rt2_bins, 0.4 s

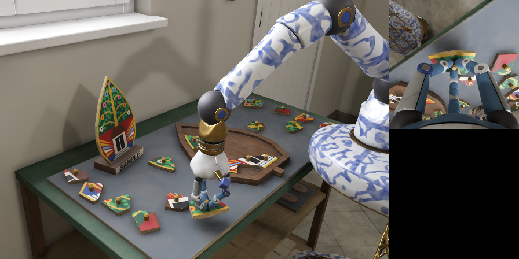R 294 485 75, 0 -1 -100, 87 48 -1, 7, tips 0 -11 146, 10 5 146, -10 6 146. Base. Camera -149 1094 653, 56 -69 -45, -75 -65 6

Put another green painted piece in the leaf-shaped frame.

0 130 125 131 128 128 124 255 128 128 128 128 128 128 128 128 128 128 128 128
